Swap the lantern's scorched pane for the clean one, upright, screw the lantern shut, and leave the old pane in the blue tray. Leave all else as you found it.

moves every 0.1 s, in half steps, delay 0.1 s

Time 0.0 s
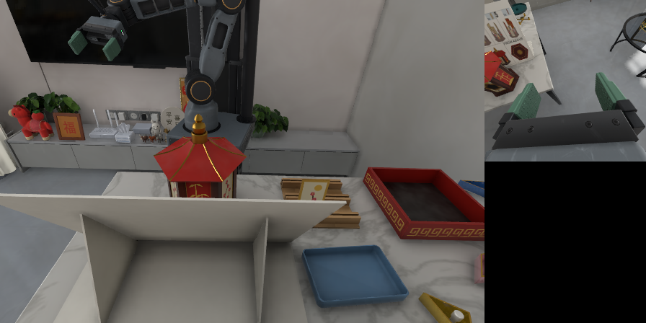C534 R393539440476547415403492523094e487503500

hold
B499500505
B495500516
B490500533
R501500501 B486499550
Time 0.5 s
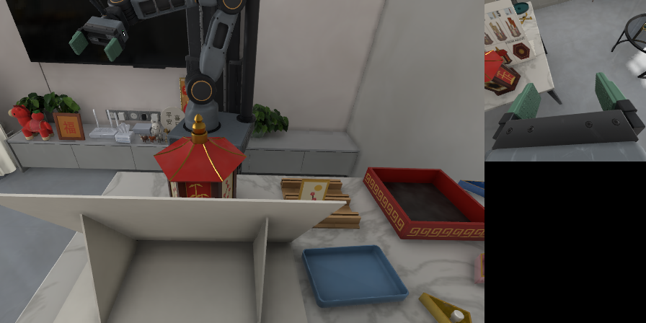C534 R395539439479547415402492520094e487503501

B483499563
R501500499 B481499570
B479499572
B479499572
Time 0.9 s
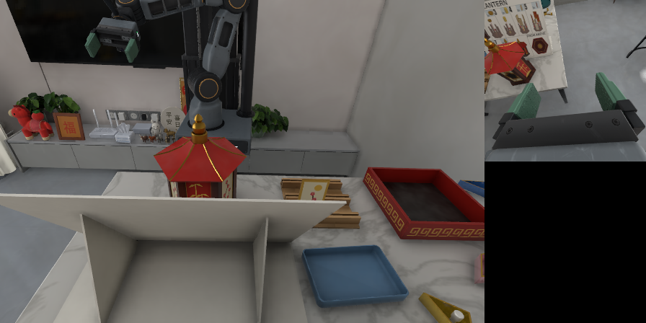C534 R410539435494547412400492502094e489503512

B480499568
B483499560
B486499547
B491500531
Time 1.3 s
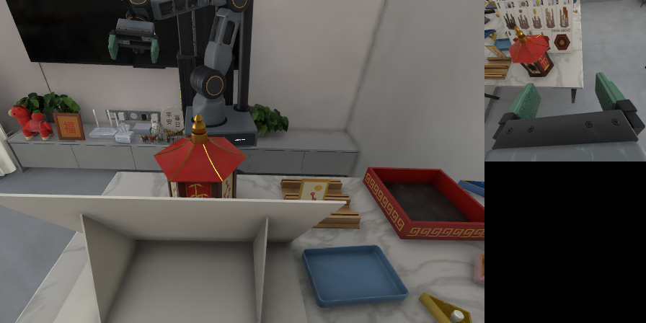C534 R426539434511547413402492484094e489503525

B496500514
R497500500 B503500509
R497500500 B512500517
R500500497 B521500534
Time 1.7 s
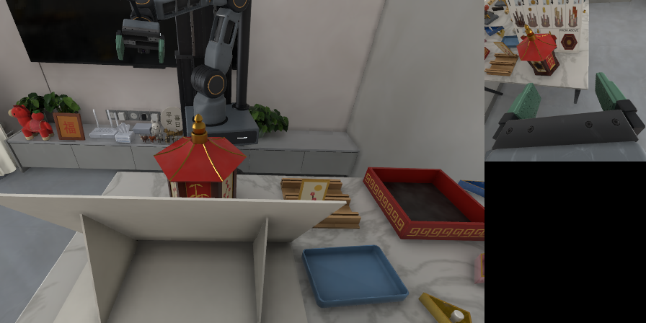C534 R431539432516547413403492478094e489503527

B530501550
B536502562
R501500499 B542502570
B545503574
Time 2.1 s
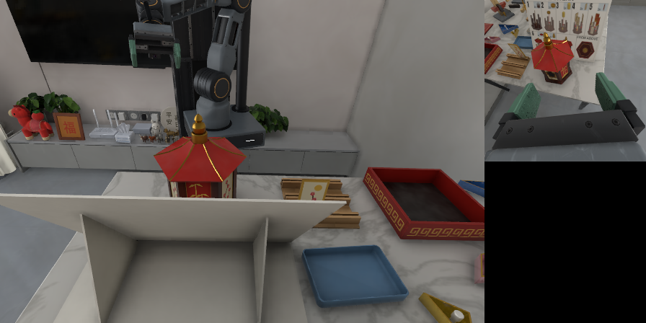C534 R448539417528547416407492465094e491503521

B546503577
B544503575
R501500501 B542503568
B537502560
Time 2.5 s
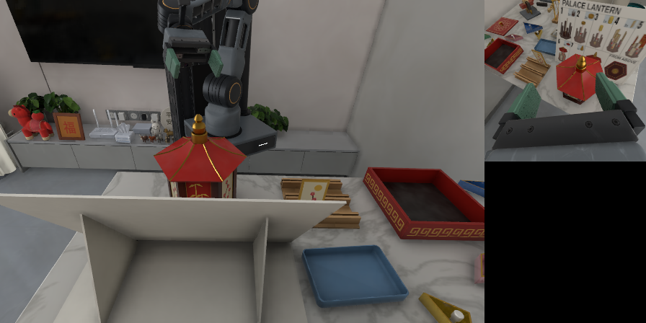C534 R477539398545547424417492445094e497503509

R500500500 B530502549
B521501535
B512501520
hold
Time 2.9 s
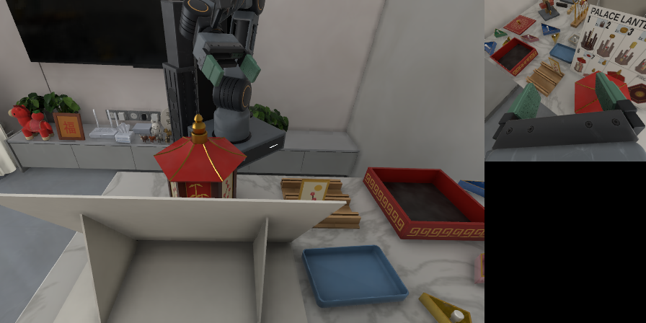C534 R497539390555547431425492435094e503503502

R496500501
hold
hold
hold
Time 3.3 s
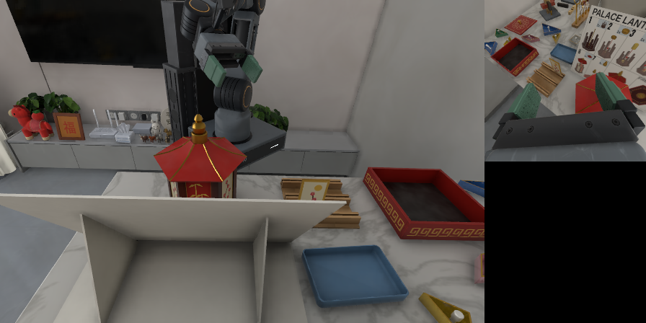C534 R497539390555547431425492435094e503503501

R478502493507504502466
R455504486517510507500
R440504484532518512500
R435502488547528517500
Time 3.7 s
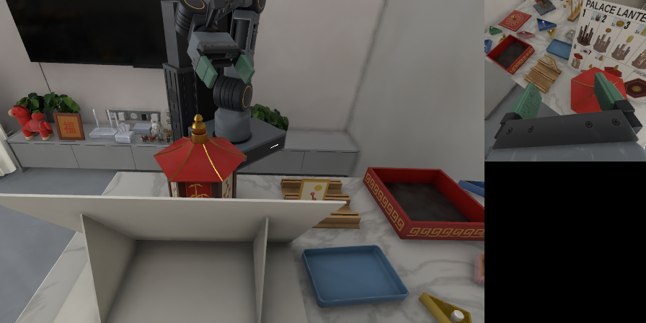C534 R491540388550554433422495438086e503502498

R431500487558534520500
R430500477565538525500
R443500460569542526500
R463502444569542526500
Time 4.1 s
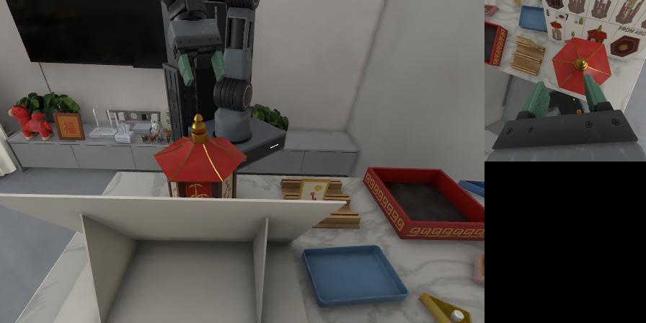C534 R477540384526585454409505458060e498499488

R487510441567540526500
R504518445560536521500
R512528460542526516500
R511534474524514508500
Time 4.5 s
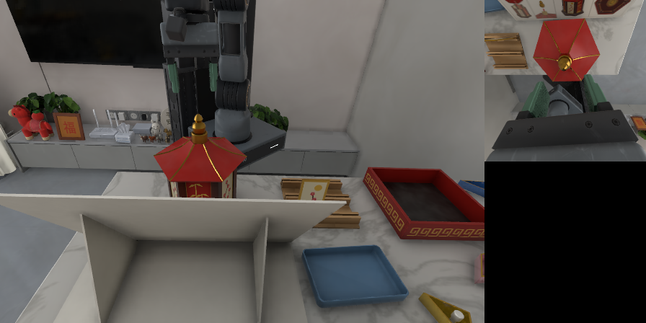C534 R475542373503600493401502486060e489499463

R509524489508506503500
R504508496503502500500
hold
R500500500
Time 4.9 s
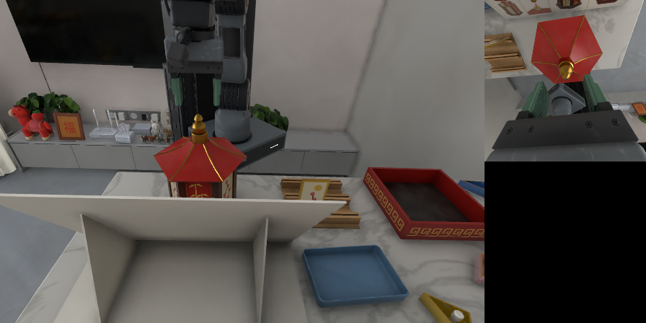C534 R477546371500600500400500491060e489501455

R499504501
R499518501
R499532501
R499544501
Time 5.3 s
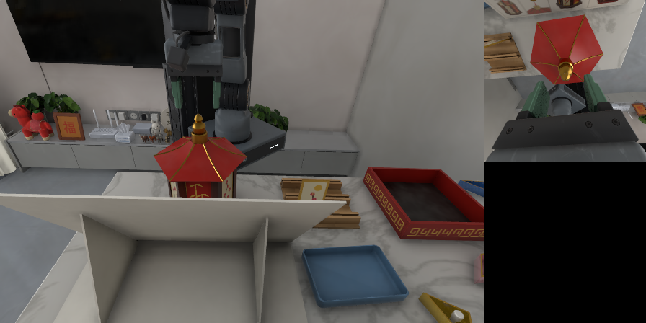C534 R476549371500600500400500490060e489501455

R500548503501500499500
R500546503
R500538500500500500460
R500528500500500500460
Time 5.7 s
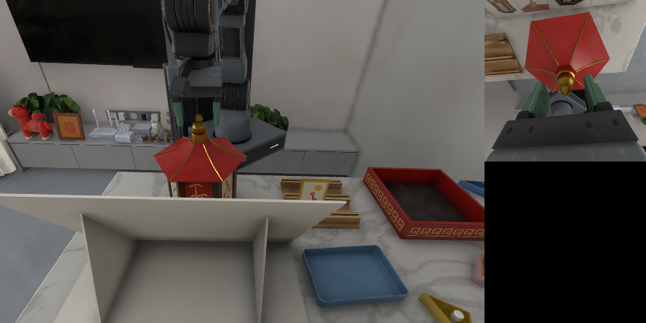C534 R476558371501600501400501490060e489501454

R500518500500500500460
R500510500500500500464
hold
hold
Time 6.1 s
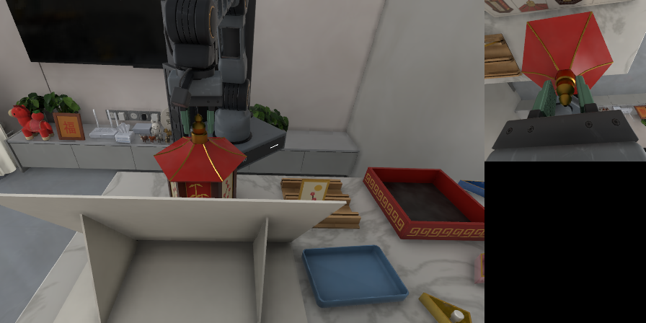C534 R476561371500600501400500490028e489501454

hold
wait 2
R500502500500496500500
R500504500500490500500
R500504500500474500500
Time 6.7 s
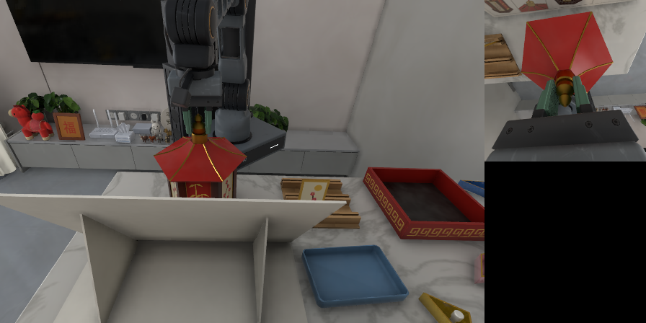C534 R476561371500600501401501490027e489501454

R500504500500456500500
R501504499500424500500
R501504499500396500500
R501504499500382500500
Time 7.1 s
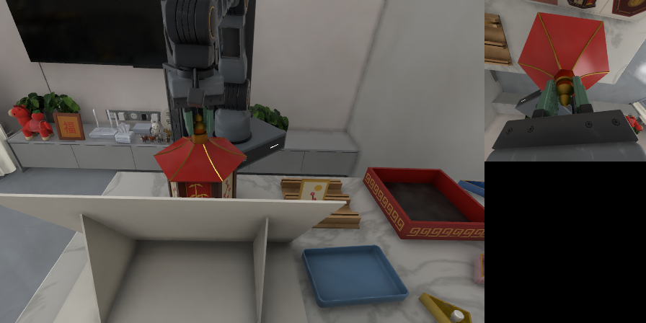C534 R476562371500600501413501450027e489501454

R501504499501380499500
R503502500501378499500
R503502500500378497500
R503500500500378497500
